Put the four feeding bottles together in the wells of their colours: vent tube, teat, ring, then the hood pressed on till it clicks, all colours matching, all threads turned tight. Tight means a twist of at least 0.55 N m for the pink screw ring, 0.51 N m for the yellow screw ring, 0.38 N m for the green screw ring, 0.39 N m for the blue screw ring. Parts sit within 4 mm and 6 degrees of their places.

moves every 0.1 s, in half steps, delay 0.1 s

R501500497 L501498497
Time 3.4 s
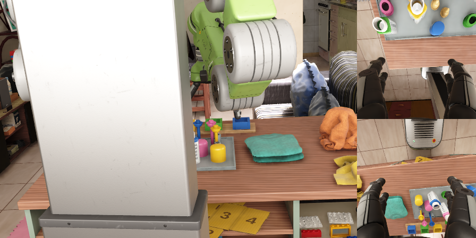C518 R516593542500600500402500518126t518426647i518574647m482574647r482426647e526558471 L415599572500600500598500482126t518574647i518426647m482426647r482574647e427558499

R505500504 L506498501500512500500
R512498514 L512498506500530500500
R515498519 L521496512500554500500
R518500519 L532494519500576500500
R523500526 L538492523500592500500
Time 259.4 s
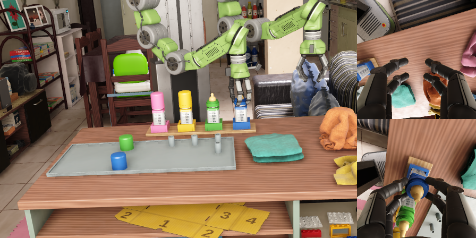C518 R552622671501600500520500402033t519476646i518526646m482525646r482477646e495587715 L622605670500600500593500464034t518525646i518475646m482476646r482524646e581562732

Ri502480494m502481494r502518494e494478502
Ri502480494m502481494r502518494
R498498501i502480494m502481494r502518494
Ri502480494m502481494r502518494
Ri502480493m502481494r502518494
Ri502480493m502481494r502518494
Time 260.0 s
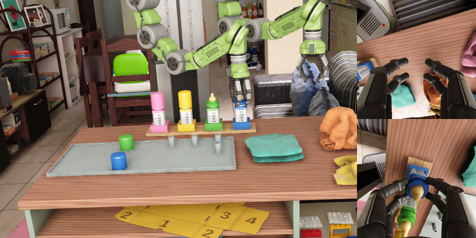C518 R552622671501600500518500402034t519476646i518526646m482525646r482477646e495587715 L622605670500600500593500464034t518525646i518475646m482476646r482524646e581562732

Ri502480493m502481494r502518494
Ri502480493m502481494r502518494
Ri502480494m502481494r502518494
Ri502480494m502481494r502518494
Rt499513496i502481494m502481495r502518495
Rt499506498i501490498m501491498r501509498
R496504501t500499500i500499500m500499500r500501500
Ri500501500m500501500r500499500
Rt500499500i500502500m500502500r500499500
R497504502500484500500t500499500i500502500m500502500r500498500
R496504501500462500500t500497500i500503500m500503500r500497500
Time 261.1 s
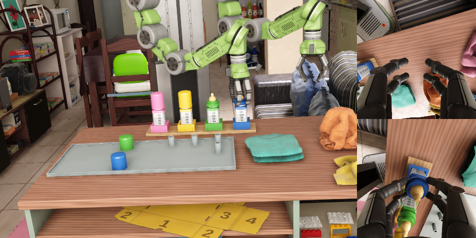C518 R552622671501600500519500402038t519474646i518528646m482527646r482475646e495587715 L622605670500600500593500464034t518525646i518475646m482476646r482524646e581562732

R496504501500436500500t500491500i500508500m500508500r500491500
R498502501500410500500t499490500m500509500r500491500
R498496501500396500500t499494500i500504500m500505500r500494500
R497496502500392500500t500499500i500500501m500501500
R498498501499392498500i500499500
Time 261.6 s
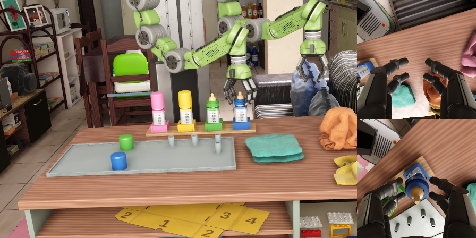C518 R552622671500600501581500441054t518465646i518535646m482535646r482466646e494585715 L622605670500600500593500464034t518525646i518475646m482476646r482524646e581562732

R497500499499392498500
R497498499499392498500
R498498501500392500500
R498498501500392500500
R498500501499392498500
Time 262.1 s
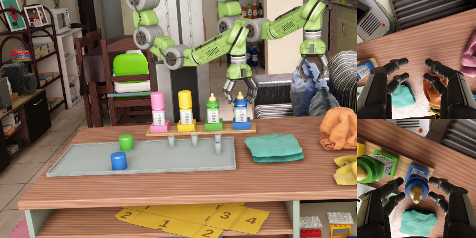C518 R552622671500600501593499538052t519466646i518534646m482535646r482466646e493582716 L622605670500600500593500464034t518525646i518475646m482476646r482524646e581562732

R498498501499392498500
R497498502497392499500
R497498502497392499500
R498498501500392500500
R497498499500392500500
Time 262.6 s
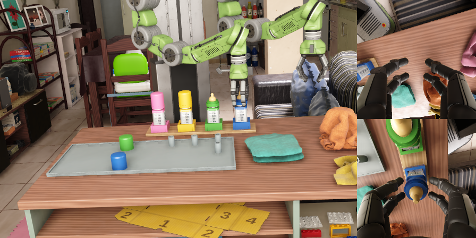C518 R552622671500600500517500599052t519466646i518534646m482535646r482466646e492578717 L622605670500600500593500464034t518525646i518475646m482476646r482524646e581562732

R497500499500392500500
R498500501500392500500
R498498501499392498500
R498498501499392498500
R497498502500392500500
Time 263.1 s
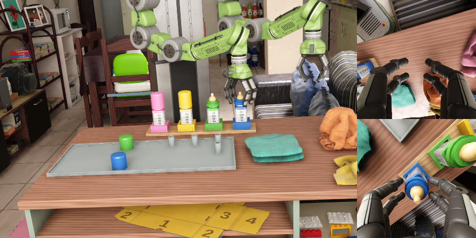C518 R552622671500600500425500566052t519466646i518534646m482535646r482466646e492574717 L622605670500600500593500464034t518525646i518475646m482476646r482524646e581562732

R497498502500392500500
R498498501499392498500
R498500501499392498500
R497500502500392500500
R498498501500400500500
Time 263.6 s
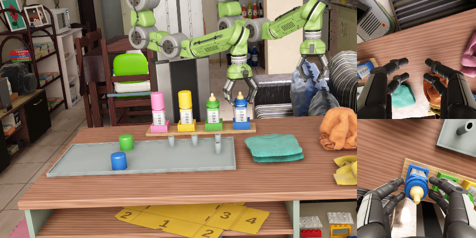C518 R552622671500600500404500471052t519466646i518534646m482535646r482466646e491570718 L622605670500600500593500464034t518525646i518475646m482476646r482524646e581562732

R498498501500410500500
R497498502500426500500
R496498501499442498500
R497500499499464498500
R498500501500486500500
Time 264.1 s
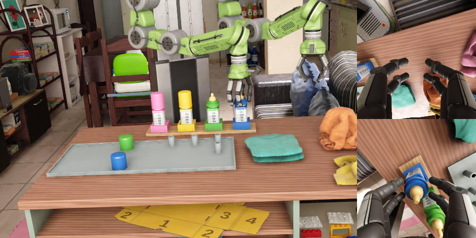C518 R552622671500600500446500416052t519466646i518534646m482535646r482466646e491566718 L622605670500600500593500464034t518525646i518475646m482476646r482524646e581562732

R498498501
hold
hold
Rt500506500i500494500m500495500r500506500
Rt500511500i500488500m500489500r500511500
Rt500512500i500488500m500489500r500512500
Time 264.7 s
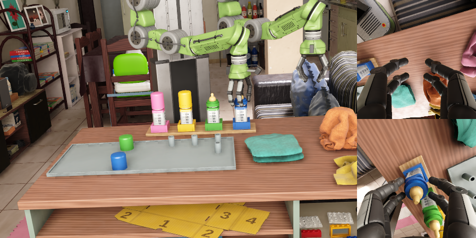C518 R552622671500600500449500414047t519469646i518532646m482533646r482468646e491566718 L622605670500600500593500464034t518525646i518475646m482476646r482524646e581562732

Rt500501500i500497500m500496500r500503500
Rt500505499i500492498m500493499r500508498
Rt500512496i500482494m500483495r500517494
R498498501500516500500t500515495i500479493m500480494r500521493
R498498501500538500500m500482494
R497498502500566500500
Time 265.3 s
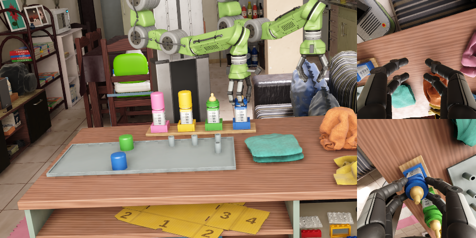C518 R552622671500600500445500417033t519476646i518525646m482525646r482475646e491566718 L622605670500600500593500464034t518525646i518475646m482476646r482524646e581562732

R497498502500590500500t499512496
R498500501499604498500t499513495i500479492m500481493r500520493
R498502501499608498500t499515495i500476491m500478492r500523492
R497506502500610500500t500517494i500474490m500475491r500526490
R498510501500610500500t500519493i500473489m500474490r500527489
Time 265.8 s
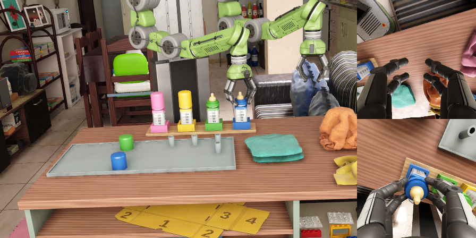C518 R552623671500600500401500484032t519476646i518524646m482525646r482475646e491570718 L622605670500600500593500464034t518525646i518475646m482476646r482524646e581562732

R497514499500608500500
R496518501500608500500
R496518501501610502500
R497518499501610502500
R497518499500608500500
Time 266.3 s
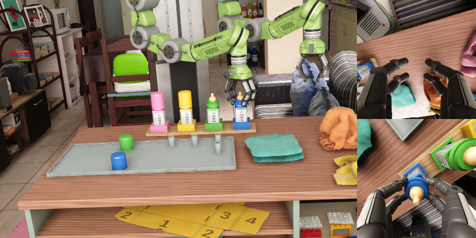C518 R552623671500600499435500576032t519476646i518524645m482524645r482476646e492575717 L622604670500600500593500464034t518525646i518475646m482476646r482524646e581562732

R496518501500608500500
R497518502503610501500
R496518501501610502500
R497518502501590502500
R497518502501564502500
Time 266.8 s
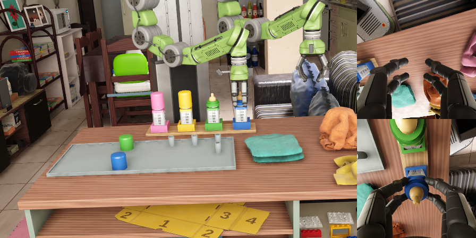C518 R552623671500600500531500595032t519477645i518524645m482525645r482476645e493580716 L622605670500600500593500464034t518525646i518475646m482476646r482524646e581562732

R496518501500548500500
R496518501500542500500
R497518502501540502500
R498518501501540502500
R497518502501540502500
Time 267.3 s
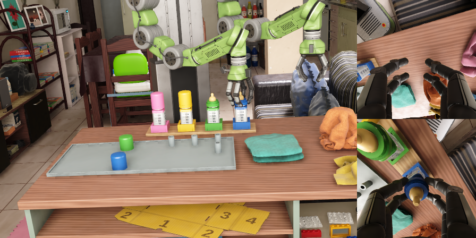C518 R552624671501600500572500569032t519477645i518524645m482524645r482476645e493582716 L622605670500600500593500464034t518525646i518475646m482476646r482524646e581562732

R496518501501542502500
R497518499501542502500
R496518501501542502500
R496518501501542502500
R496518501500542500500
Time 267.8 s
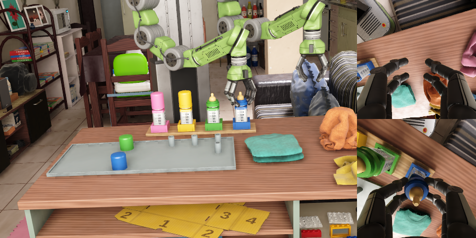C518 R552624671500600500593500537032t519476645i518524645m482525645r482476645e494583716 L622604670500600500593500464034t518525646i518475646m482476646r482524646e581562732

R496518501500536500500
R496518501501526502500
R500500500500492500500
hold
hold
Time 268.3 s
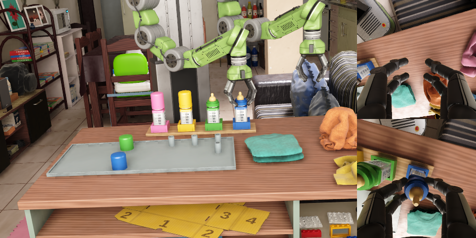C518 R552623671500600500598500520032t519476645i518524645m482524645r482476645e494584716 L622605670500600500593500464034t518525646i518475646m482476646r482524646e581562732

hold
hold
R498498501500500500500
hold
hold
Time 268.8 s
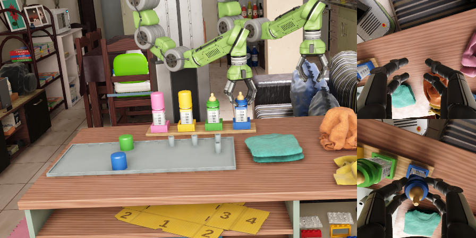C518 R552623671500600500598500521032t519476645i518524645m482524645r482476645e494584716 L622605670500600500593500464034t518525646i518475646m482476646r482524646e581562732

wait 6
R498500501t500511497i500483495m500484495r500517495
R498502501t500502499i500497499m500497499r500503499
R498502501499500498500t500499500i500501500m500501500r500499500
Rt500499500i500501500m500501500r500499500
R497498499500498500500t500499500i500502500m500502500r500499500
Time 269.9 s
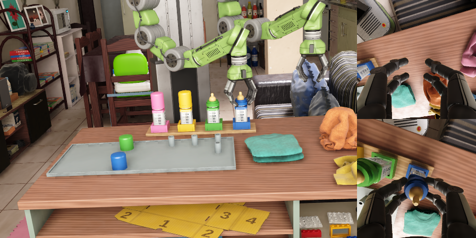C518 R553623671501600499598500522035t519474646i518525646m482526646r482474646e494584716 L622605670500600500593500464034t518525646i518475646m482476646r482524646e581562732

R497492499t500498500i500502500m500502500r500499500
R497474499t500492500i500509500m500508500r500492500
R492452498t499487500i500515500m500513500r500485500
R473430485499496498500t499490501i500512501m500511501r500488501
R450422469499492498500i500507501
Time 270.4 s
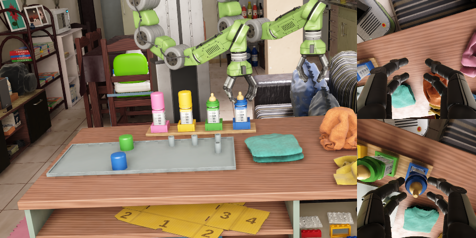C518 R552618670500600499597500523051t519466646i518533646m482533646r482467646e494581715 L622605670500600500593500464034t518525646i518475646m482476646r482524646e581562732

R425450452500490500500r500499501
R409488439500488500500
R400514433499486498500r500501500
R399522431497486499500
R400524433497486499500
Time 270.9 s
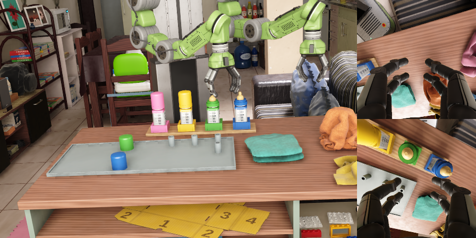C518 R532609657503600499594498533063t518461647i518540647m482539647r482460647e485575713 L622605670500600500593500464034t518525646i518475646m482476646r482524646e581562732

R401522435497484499500
R401522435497486499500
R400522433496486501500
R402522432496486501500
R403522433497486499500
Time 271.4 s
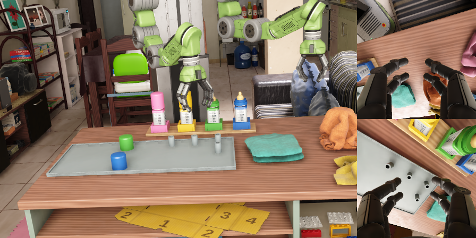C518 R506615638504600497589497546063t518461647i518540647m482539647r482461647e475578707 L622605670500600500593500464034t518525646i518475646m482476646r482524646e581562732

R403522433496486498500
R401522435494486499500
R401522435496486501500
R401522435496486501500
R402520432496486501500
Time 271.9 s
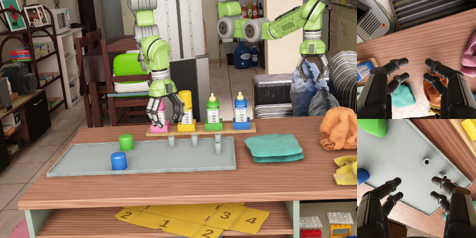C518 R479622620506600496582497557063t518461647i518540647m482539647r482461647e467578697 L622605670500600500593500464034t518525646i518475646m482476646r482524646e581562732

R403520433496486501500
R403522433494486499500
R404522435494486499500
R411520438496486501500
R421518445496488501500
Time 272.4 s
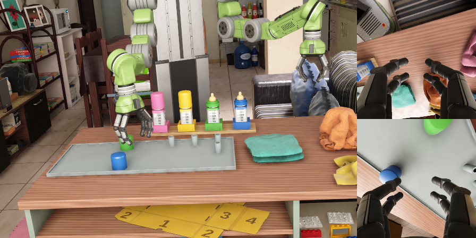C518 R452628602508600495573498568063t518461647i518540647m482539647r482461647e455571682 L622605670500600500593500464034t518525646i518475646m482476646r482524646e581562732

R445514463496492501500
R471510479
R490504492
hold
R502498503498500501500
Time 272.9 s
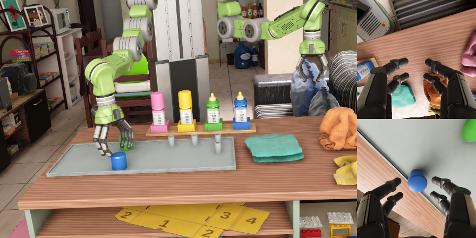C518 R439632593508599494569499573063t518461647i518540647m482539647r482461647e448563673 L621605670500600500593500464034t518525646i518475646m482476646r482524646e581562732

hold
hold
hold
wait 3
R503496505
hold
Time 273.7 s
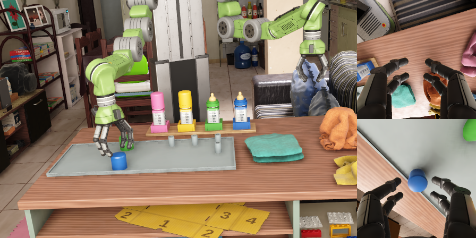C518 R439633593508599493569500573063t518461647i518540647m482539647r482461647e448563673 L622605670500600500593500464034t518525646i518475646m482476646r482524646e581562732

hold
R501498502
hold
R501500502t500503500i500497500m500497500r500503500
R502512503t500505500i500495500m500495500r500505500
R503526505t500505500i500495500
R503530505t500505500i500495500m500495500r500505500
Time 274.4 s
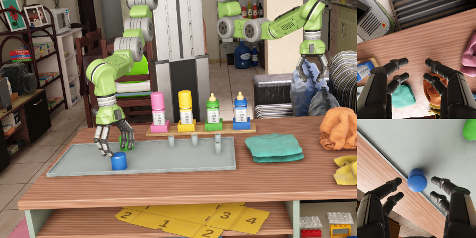C518 R439634593508599493569500573059t518463647i518538647m482537647r482463647e449564673 L622605670500600500593500464034t518525646i518475646m482476646r482524646e581562732

R501524502498500501500t500505500i500495500m500495500r500505500
R499518503t500505500i500495500m500495500r500506500
R501510504t500505500i500495500m500495500r500506500
R499502503t500505500i500495500m500495500r500506500
Rt500506500i500495500m500495500r500506500
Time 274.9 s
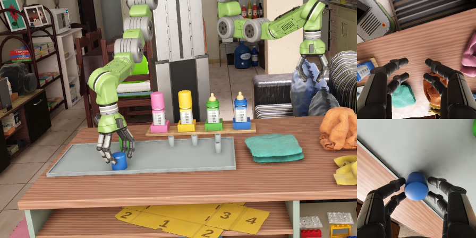C518 R440640593508599493569500573044t518471647i518531647m482531647r482470647e449565673 L622605670500600500593500464034t518525646i518475646m482476646r482524646e581562732

Rt500506500i500495500m500495500r500506500
Rt500503500i500495500m500495500r500506500
Rt500503499i500496499m500496499r500504499
Rt500508497i500488496m500488496r500511496
Rt500514495i500481494m500481494r500519493
R502494503t500515495i500479493m500479493r500521492
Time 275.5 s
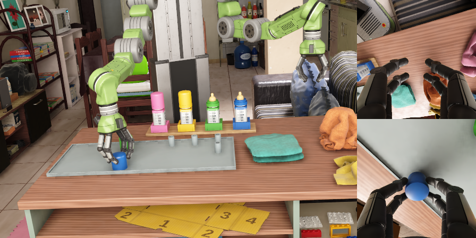C518 R440640593508599493569500573035t518476647i518527647m482526647r482476647e449565672 L622605670500600500593500464034t518525646i518475646m482476646r482524646e581562732

R508478509
R520458518r500519493
R547448536500498500500
R574444554
R589450565502498499500
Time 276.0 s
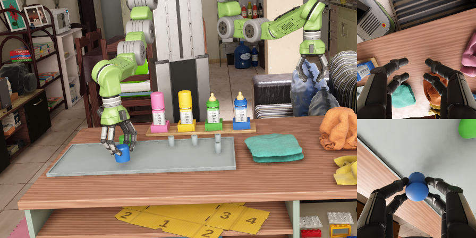C518 R445633596507599492568501573031t519478646i518525646m482524646r482478646e452569678 L621605670500600501593500464034t518525646i518475646m482476646r482524646e581562732

R595460571502496499500
R598468571
R598470571502496499500
R598470571
R598472571
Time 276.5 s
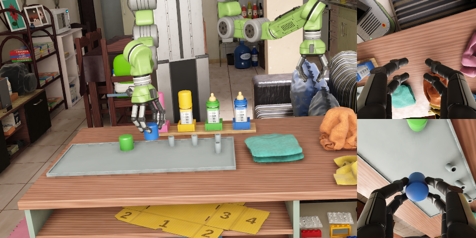C518 R470622614508599492567501575031t519478646i518525646m482524646r482478646e463577694 L622605670500600501593500464034t518525646i518475646m482476646r482524646e581562732

R598472571503496501500
R598472571
R598470571502496499500
R598470571
R598472571
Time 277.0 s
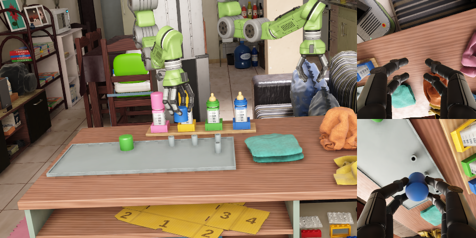C518 R496614632507599492565502576031t519478646i518525646m482524646r482478646e471579707 L622605670500600500593500464034t518525646i518475646m482476646r482524646e581562732

R598472571502496499500
R598470571
R597470569
R595470571502496499500
R595472571
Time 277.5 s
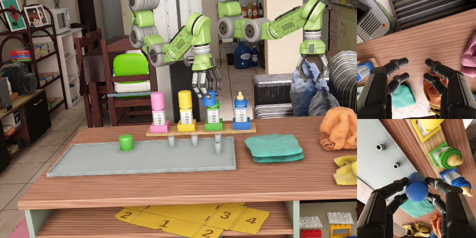C518 R523607650507599492563501578031t519478646i518525646m482524646r482478646e479577714 L622605670500600500593500464034t518525646i518475646m482476646r482524646e581562732

R595474571502498499500
R593478567502498499500
R577496559502496499500
R559516547
R531526524
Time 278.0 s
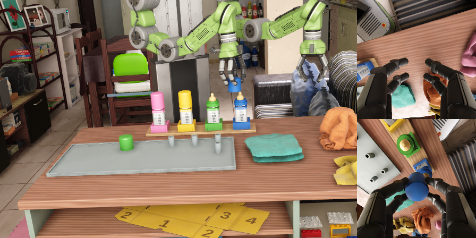C518 R548601668507599493561501579031t519478646i518525646m482524646r482478646e490573717 L622605670500600500593500464034t518525646i518475646m482476646r482524646e581562732

R507526507
R497516502
hold
hold
hold
